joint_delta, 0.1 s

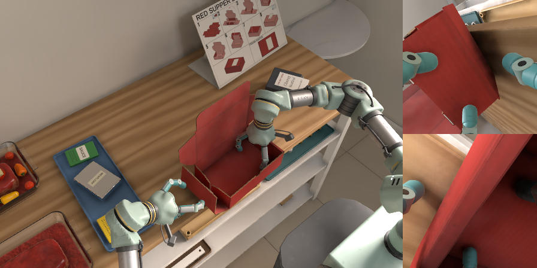R joints 89 25 -83 94 -129 118 116, 511 -91 17, 0 2 -100, -6 100 2, 100, tips 0 -58 147, 50 29 147, -50 29 146. L joints 55 57 -37 99 -92 97 101, 479 224 86, 5 -81 -59, -4 59 -81, 73, tips 0 45 146, 39 -22 147, -38 -22 147. Torso joints 274. Base. Camera 29 513 1058, 50 -38 -78, -62 -79 -1

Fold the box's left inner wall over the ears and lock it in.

R493494488502487496508504t500500500i500503501m497502501 L501499499497500501498501t500500500i500500500m500500500 B500500500
